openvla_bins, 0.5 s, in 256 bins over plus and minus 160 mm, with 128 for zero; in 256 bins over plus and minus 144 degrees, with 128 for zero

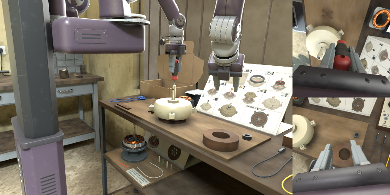R 266 -38 715, 30 61 74, 89 11 -45, 46. L 140 -136 1056, -1 97 24, 82 -13 55, 32. Base. Camera 352, 1 -97 -24

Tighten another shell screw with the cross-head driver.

128 128 128 128 128 128 125 127 129 126 129 73 115 61 128 128 128
